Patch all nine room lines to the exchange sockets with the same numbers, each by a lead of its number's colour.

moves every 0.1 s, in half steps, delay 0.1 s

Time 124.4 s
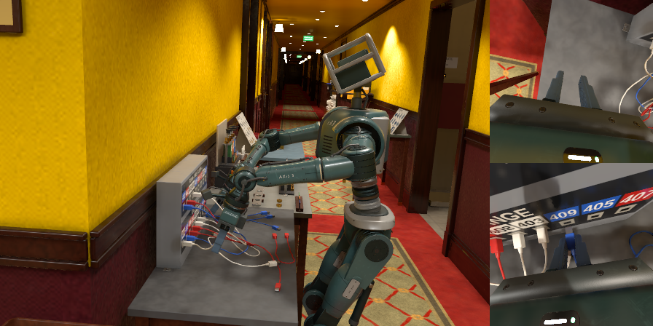C512 R465644680442581506510500599015e527578742 L481627550466594504510500599029e574561545

R484502502
R482502503
R480498501
R472498504
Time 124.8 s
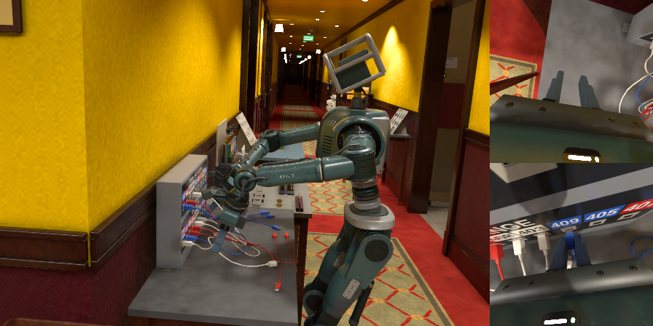C512 R462645680442581506510500599015e527579741 L481627550466594504510500599029e574561545

R466498505
R468498505
hold
hold
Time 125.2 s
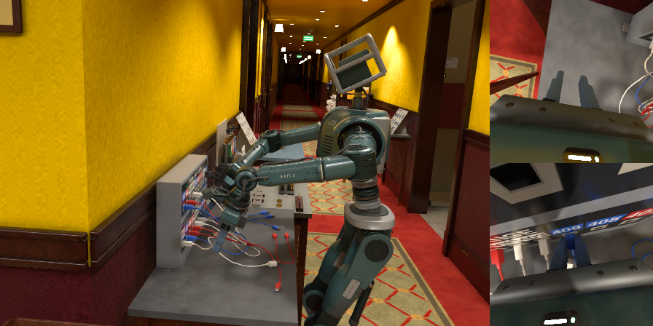C512 R460645680444582506510500599015e527579739 L481627550465594504510500599029e574561545

R488498503e498492501
R501498502
R502498501
hold
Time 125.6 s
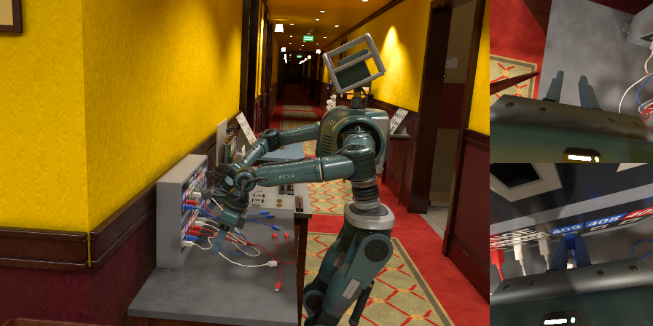C512 R460645680443582506510500599015e527578739 L480627550466594504510500599029e574561545

R500498500501500502500
hold
R502498499501500502514
hold
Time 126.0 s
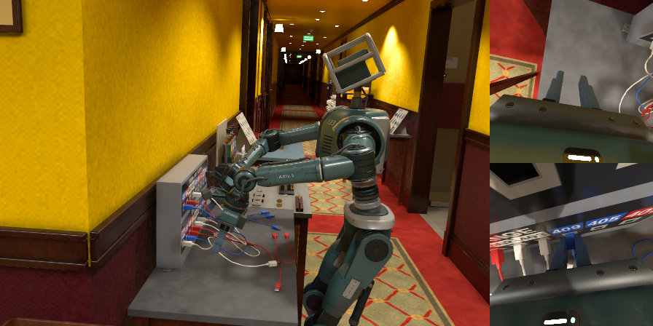C512 R460645680442581506510500599015e527578739 L481627550466594504510500599029e574561545

hold
hold
R502496501
R516470500
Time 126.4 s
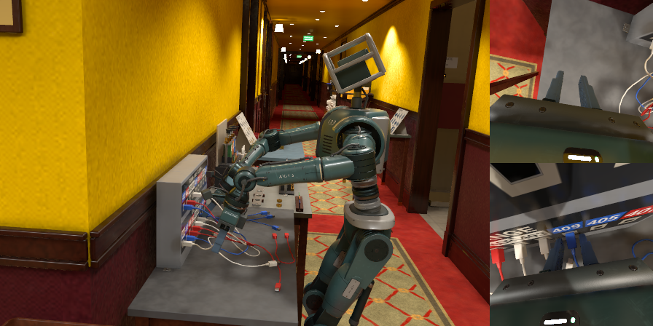C512 R461644680442581506510500599029e527578740 L481627550466594504510500599029e574561545

R532442497500498500500
R548430501500486500500
R554434508500470500500e504456565
R546460516500454500500e511460578
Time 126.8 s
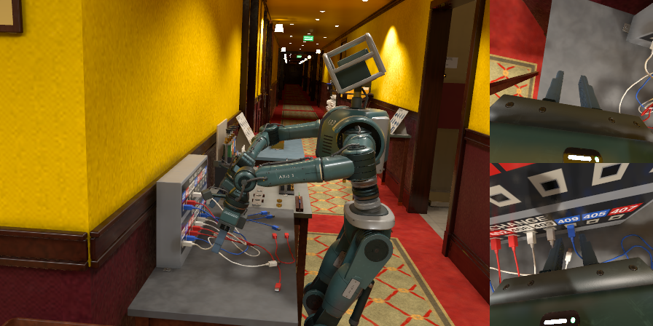C512 R469632680441581501502500600029e526573746 L481627550466594504510500599029e574561545

R536488523501444498500
R530504525501438498500
R526510526500436500500
R526512526500438500500
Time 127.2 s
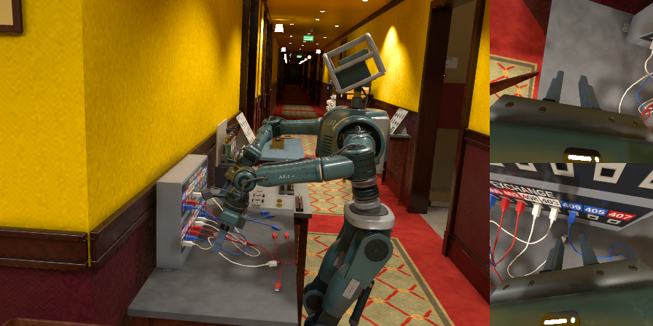C512 R477629685446581477460499592029e530567763 L481627550466594504510500599029e574561545

R526512526500438500500e528480555
R528512527500438500500
R528512527500440500500
R526510528500442500500
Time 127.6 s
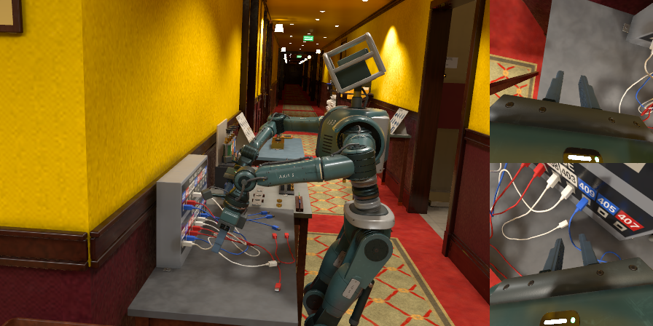C512 R483632691463581455423499564029e537563776 L481627550466594504510500599029e574561545

R526510528502444499500
R529512529502440499500
R531512531500438500500
R532512533500436500500
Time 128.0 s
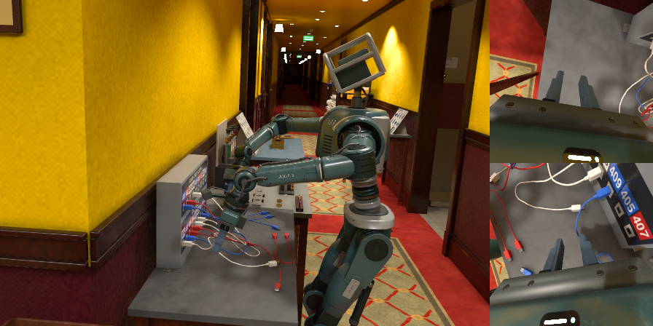C512 R489634697485582444403499525029e542565782 L481627550466594504510500599029e574561545

R532512535500436500500
R532512535500436500500
R530512535500438500500
R531512537500438500500e490506486
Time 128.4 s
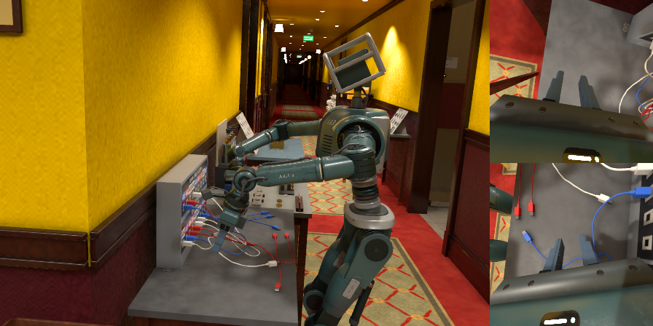C512 R497637706516582445404500471029e543573783 L481627550466594504510500599029e574561545

R531512537501438502500e487500485
R530512540501436502500e484504480
R528512542500436500500e486504479
R528512542500438500500
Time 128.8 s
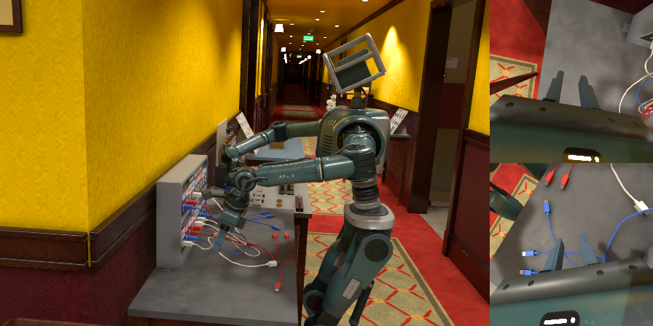C512 R503640714537582457425499434029e541573780 L481627550466594504510500599029e574561545

R528512542502438499500
R526512543502438499500
R524512543500438500500
R525512545500438500500e490494488
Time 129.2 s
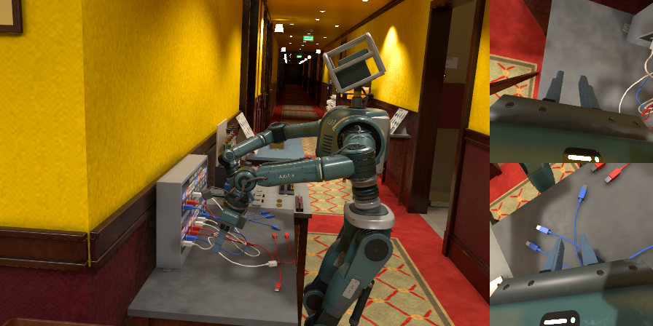C512 R509642723553582479463500407029e539574776 L481627550466594504510500599029e574561545

R524512543500438500500e491490490
R520510544501438502500e495490495
R520510544500438500500e498492499
R519510545500438500500
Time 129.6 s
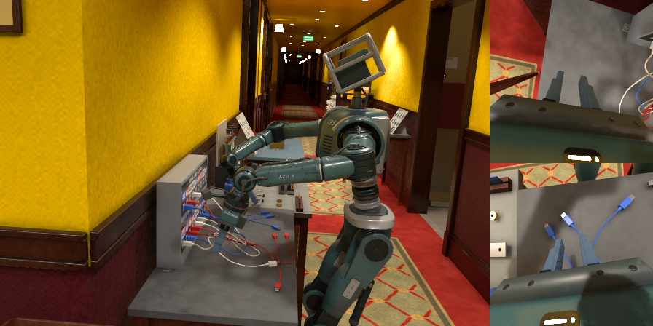C512 R514645733556583506511500401029e537573774 L481627550466594504510500599029e574561545

R518512543500438500500
R515510537500446500500
R512508530500458500500
R507504519500474500500
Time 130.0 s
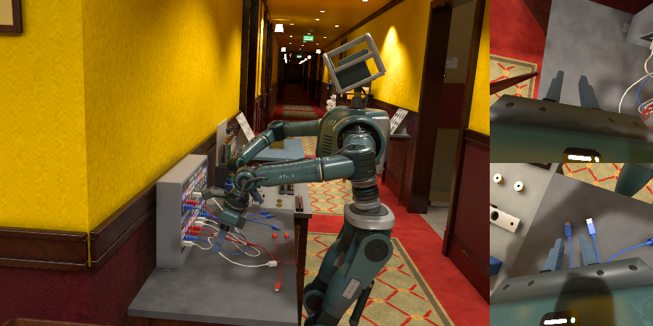C512 R518647742548582530552501415029e538572776 L481627550466594504510500599029e574561545

R502502508500490500500
hold
hold
R507516504500510500500
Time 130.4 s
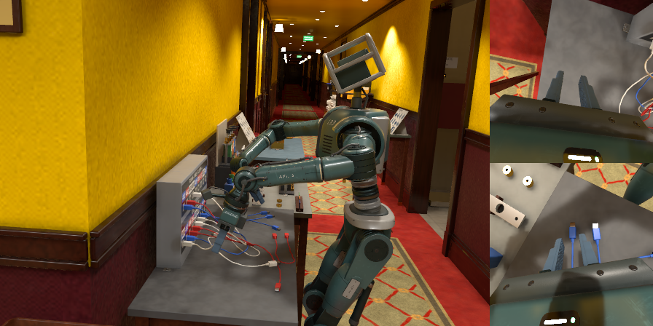C512 R519648744546582534559501419029e538571777 L481627550466594504510500599029e574561545

R513532509500518500500
R516540512500522500500e511514511
R516540512501522502500
R515536508501516502500
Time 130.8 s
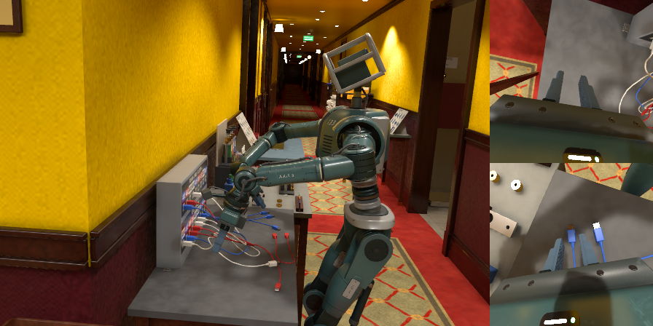C512 R521654746549582527547501412029e540574778 L481627550466594504510500599029e574561545

R512532507500510500500
R508524506
R505516503
R504508501
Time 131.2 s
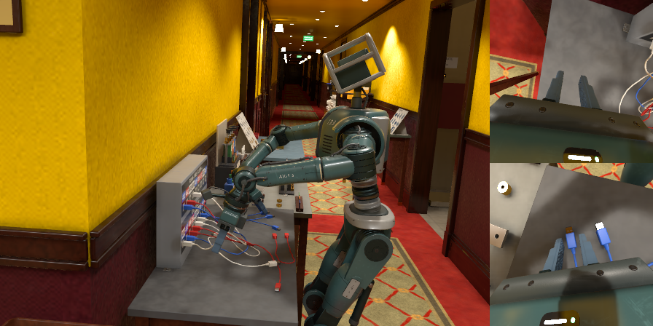C512 R524661747551583524541501409029e541578779 L481627550466594504510500599029e574561545

hold
R500500500
R498500501498500501471
hold
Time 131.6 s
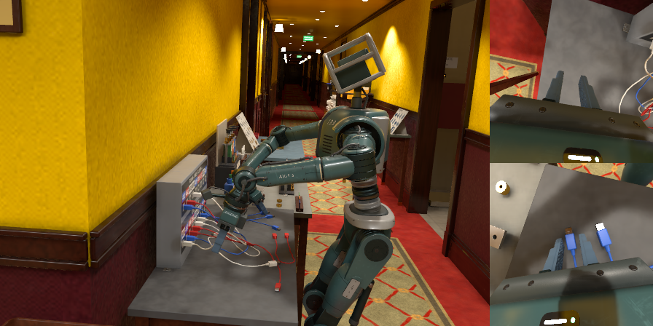C512 R524662747551583524542501409029e542578779 L481627550466594504510500599029e574561545

R500500500500500500500
hold
hold
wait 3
R495482497
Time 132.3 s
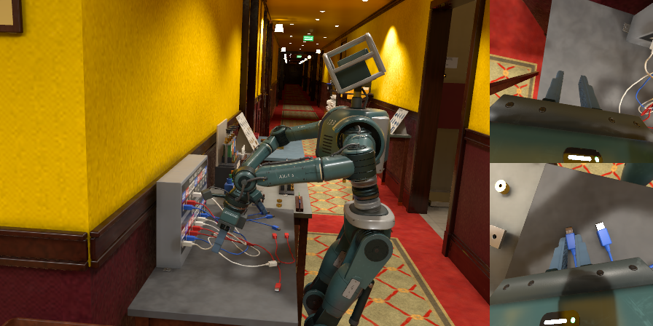C512 R524662747551583524542501409015e542578780 L481627550466594504510500599029e574561545

R492460492500504500500
R484444480500518500500
R478438467500534500500
R476444457500548500500e493478498
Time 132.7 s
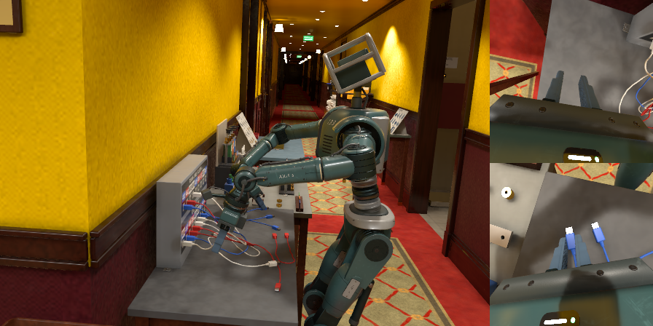C512 R522654745552583521536501407015e542575780 L481627550466594504510500599029e574561545

R475456449500558500500e493482496
R474464445500562500500
R475468447500564500500
R475472449500564500500
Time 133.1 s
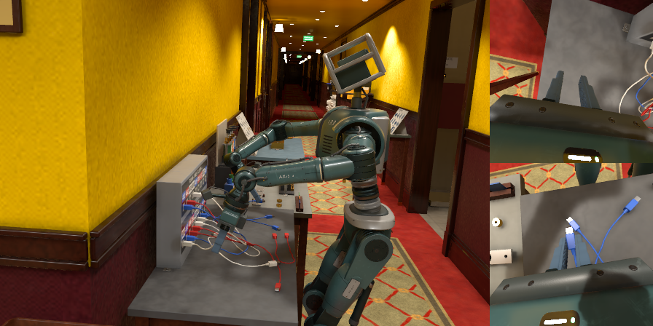C512 R516643734556583498495501400015e540572780 L481627550466594504510500599029e574561545

R473472447500562500500
R471470448498562501500e505492509
R471470448498562501500e508490512
R471470448500564500500e508490512
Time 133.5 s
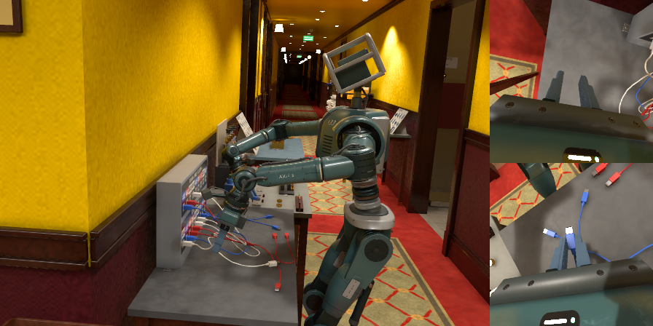C512 R509636721546583468444500417015e542570782 L481627550466594504510500599029e574561545

R470472450500564500500e511488516
R468472453498562501500e511486516
R468470453498562501500
R466470453500564500500
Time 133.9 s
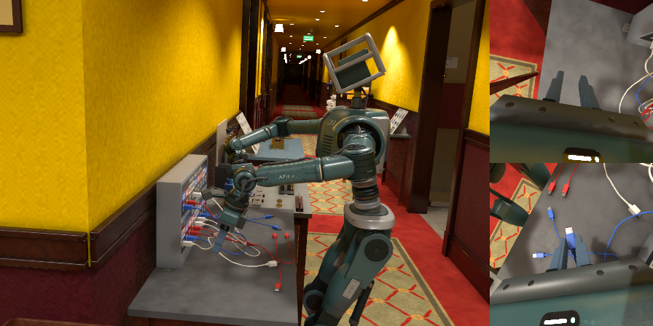C512 R503629710526583450412499453015e544567786 L481627550466594504510500599029e574561545

R466470453500564500500
R466470453500562500500
R467470455500562500500e492464494
R467470457500564500500e489456489
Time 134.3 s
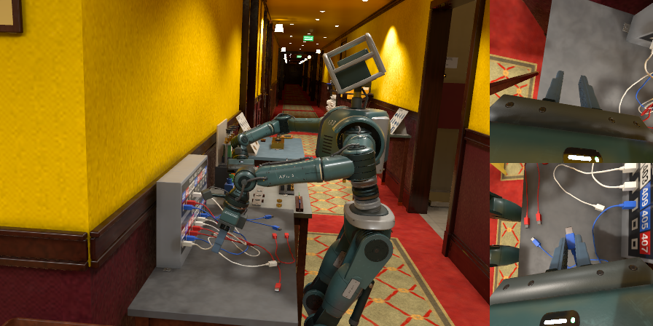C512 R496623701502582443400499494015e544564786 L481627550466594504510500599029e574561545

R468472459498564499500e484450480
R470480465498562499500e479452470
R473486470500560500500
R477496477500560500500
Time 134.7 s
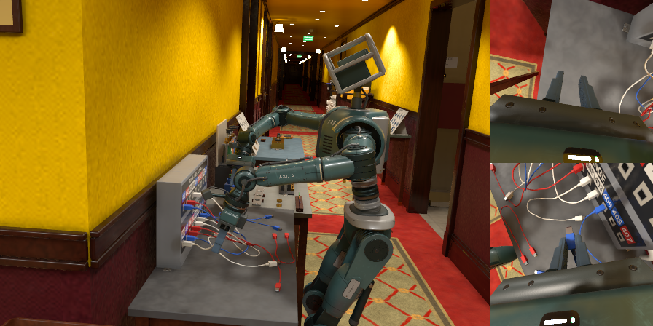C512 R489617692476582448409499541015e541554782 L481627550466594504510500599029e574561545

R479508483499562498500
R482522488499564498500
R486532495500564500500
R490542503499564502500
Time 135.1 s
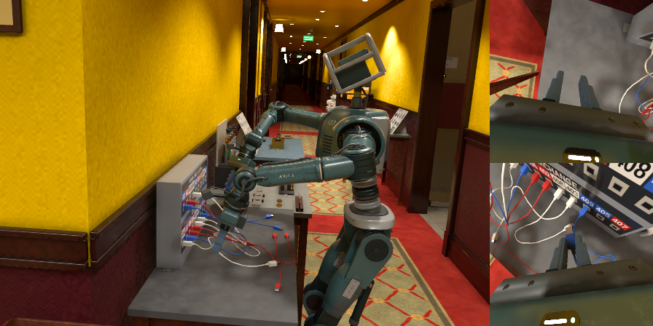C512 R484619688456582464436499577015e536551773 L481627550466594504510500599029e574561545

R493552506498564501500
R490560509498564501500
R482564511500564500500e478548442
R470562510500552500500
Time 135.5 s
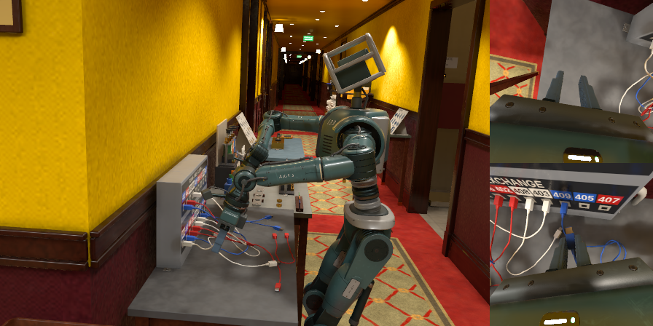C512 R482630689443581488480500598015e530561764 L481627550466594504510500599029e574561545

R455556510500538500500
R453544509500522500500
R460528505
R476512503
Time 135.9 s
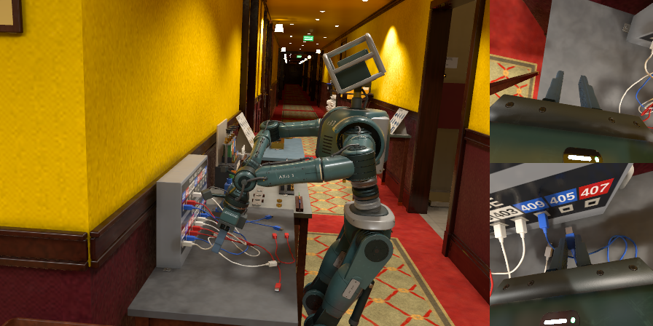C512 R473643691442581506511500599015e528570753 L481627550466594504510500599029e574561545

hold
hold
R488498501
R478496502
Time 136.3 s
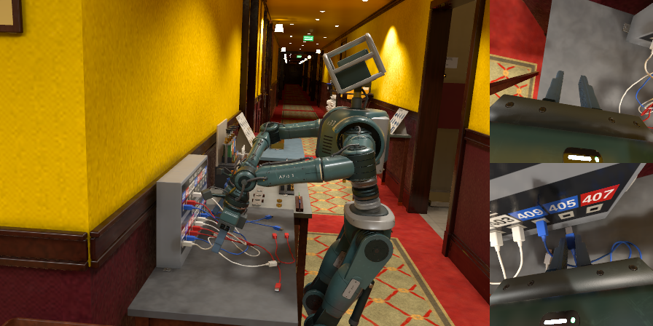C512 R470644692442581506510500599015e528572752 L481627550466594504510500599029e574561545

R478498502
R482500501
R486502502e498496494
R486504502e498494492
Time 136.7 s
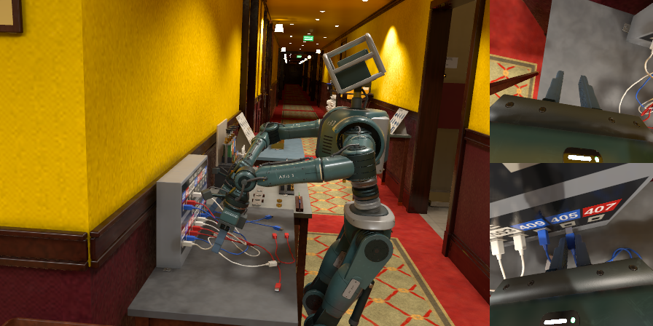C512 R466644692442581506510500599015e527572751 L481627550466594504510500599029e574561545

R482502501
R478500504
R470500504
R466500505
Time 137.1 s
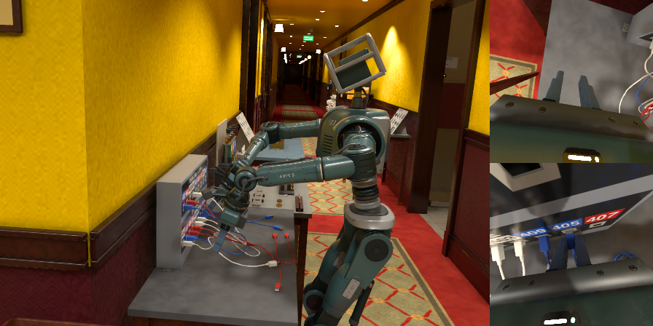C512 R463644692443582506510500599015e527571750 L481627550466594504510500599029e574561545

R468500505
hold
hold
R488500503
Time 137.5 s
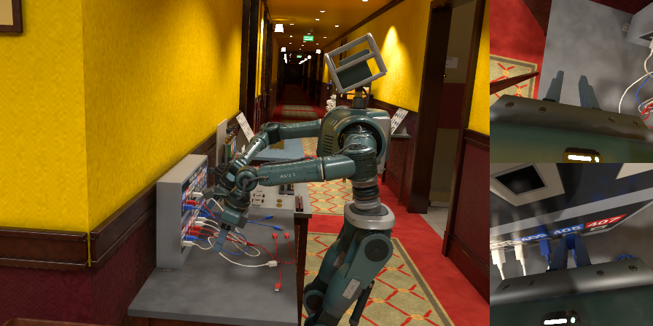C512 R461644692444582506511500599015e527571749 L481627550465594504510500599029e574561545

R500500500
R502500499
hold
R502498499
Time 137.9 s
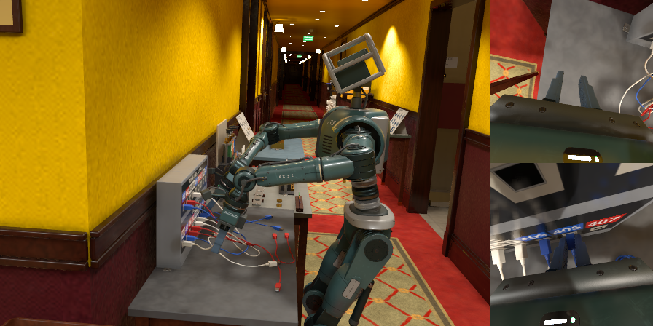C512 R462644692442582506510500599015e527572750 L480627550466594504510500599029e573561545

hold
R502498499500500500514
hold
hold
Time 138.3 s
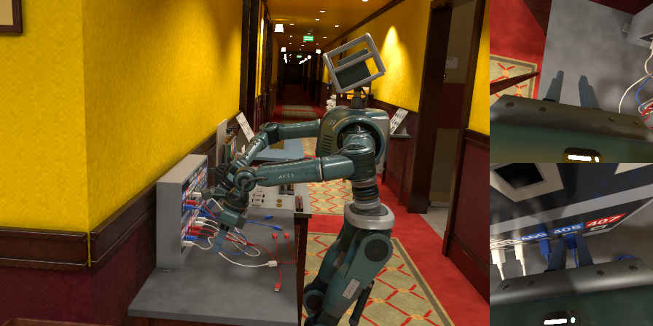C512 R462644692442581506510500599028e527572750 L481627550466594504510500599029e574561545

hold
R502496501 L504502505500502500500
R515474500 L515506531501512502500
R531448500e499462519 L530512562501522502500
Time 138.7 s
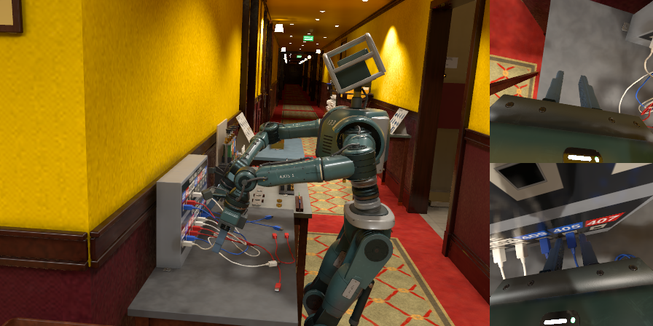C512 R463643692442581506510500599029e527571750 L481627552466594504512500599029e574561545

R546432508499500498500 L543516588501530504500
R553432525499500496500 L551518600502536506500
R554450553498500492500 L552518604502538506500
R551472579499500490500 L552518606504538505500
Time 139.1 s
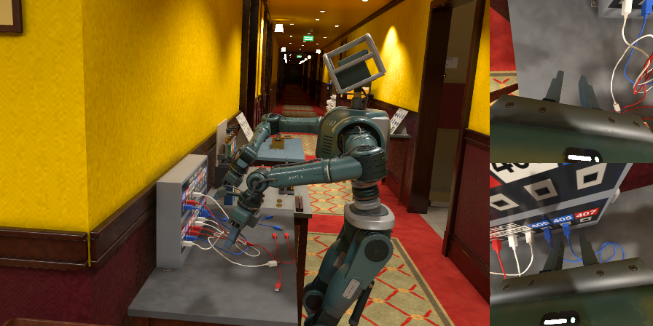C512 R473629696444582505510501599029e528562758 L491631571464592513536500593029e580561543

R546488593501500487500e541478588 L552518606504538505500
R543496596499500488500e549480586 L552518606504538505500e502500499
R542500598499500488500e556486584 L554520605505538505500e498508501
R542502598501500487500e561492579 L554520605505538505500e488510501
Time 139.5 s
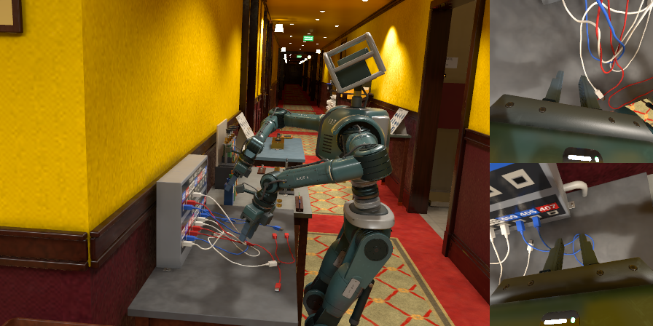C512 R483626716451587504510501599029e537557777 L503635595466590526561500579029e583560543

R539498597499500488500e568488574 L552516606505538505500
R539500597499502488500 L554520605505538505500
R539500597501502487500 L555520603507538502500
R541502595501500487500 L556518605507538502500e445516511
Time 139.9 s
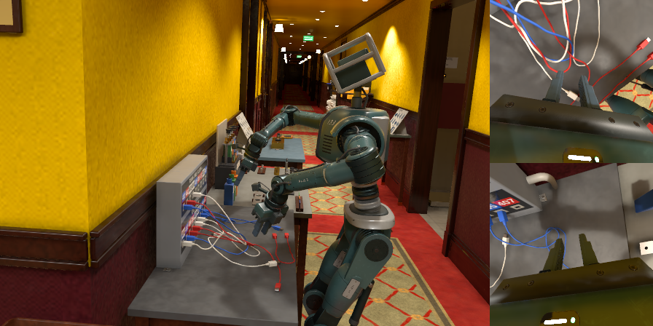C512 R493626738459591504511501599029e553555794 L516639618472588539581500558029e578562544

R534500580499500490500 L556518605507538502500e431516521
R525500560500500494500 L554518603507538502500
R513500534501500496500 L555520603507538502500
L557518602507538502500
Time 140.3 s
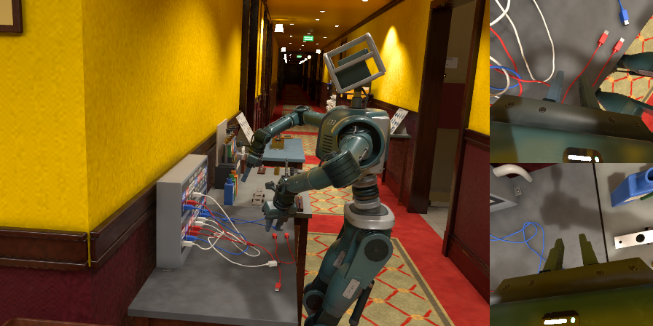C512 R500626754465593503510500599029e568556804 L528643641484585550595500532029e564566548

L558518604506538500500
L555518601506538500500
L546514583506532500500
L536510563504522501500e450526551
